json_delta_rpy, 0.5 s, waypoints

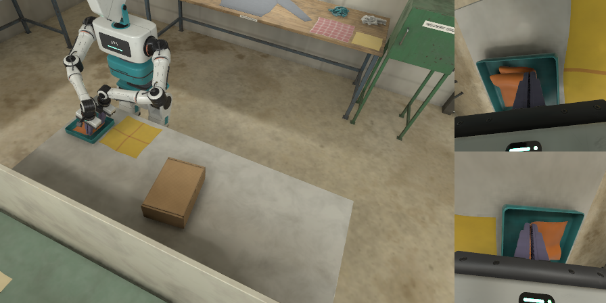R 502 9 34, -3 -33 -94, 3 -94 33, 4. L 395 6 34, 5 -33 -94, -2 94 -34, 2. Base. Camera 1294 1176 1327, -61 -23 -75, -43 90 7

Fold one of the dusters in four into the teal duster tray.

{"right": {"position": {"x": -0.4, "y": 1.9, "z": -3.4}, "rotation": {"roll": -0.7, "pitch": -0.2, "yaw": 0.1}, "grip": 0.02}, "left": {"position": {"x": -0.1, "y": 2.1, "z": -3.6}, "rotation": {"roll": -0.4, "pitch": 0.0, "yaw": 0.3}, "grip": 0.00}, "base": {"forward": 0.0, "left": -0.1, "turn_left": 0.0}}
